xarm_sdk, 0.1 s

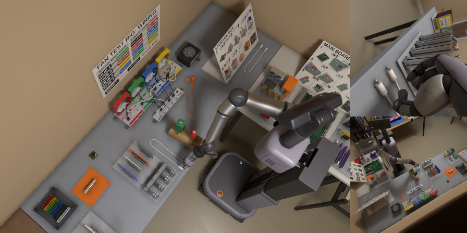R 368 242 859, 34 0 -94, 2 100 0, 9, tips 14 24 90, 15 54 91, 5 37 62, -8 34 56. Base. Camera 265 605 2443, 18 -32 -93, -80 -60 5
arm.set_servo_cartesian([367.8, 242.4, 858.7, 179.9, 19.9, 179.0])
arm.set_gripper_position(93)
arm.move_thumb(14.4, 24.1, 90.4)
arm.move_index(14.9, 54.5, 91.2)
arm.move_middle(5.3, 36.6, 62.5)
arm.move_ring(-8.4, 33.6, 56.1)
base.move(0.0, 0.0, 0.0)

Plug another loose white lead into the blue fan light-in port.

arm.set_servo_cartesian([376.9, 242.5, 833.3, 178.4, 20.1, 178.5])
arm.set_gripper_position(94)
arm.move_thumb(14.5, 23.9, 90.4)
arm.move_index(14.9, 54.5, 91.1)
arm.move_middle(5.3, 36.6, 62.4)
arm.move_ring(-8.4, 33.7, 56.1)
base.move(0.1, 0.1, 0.0)
